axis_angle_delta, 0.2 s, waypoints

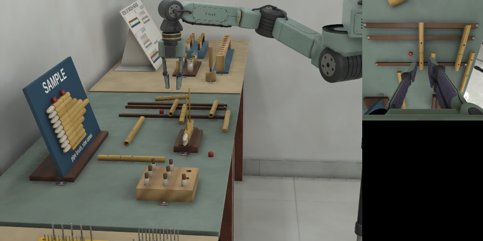R 764 -129 932, -1 1 -100, -100 0 1, 26. Base. Camera 452 1819 1460, 14 -94 -32, -99 -14 -2

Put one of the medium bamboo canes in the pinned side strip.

position: 0.4 -1.0 -2.8; rotation: -0.55 -0.83 -0.01 0.5
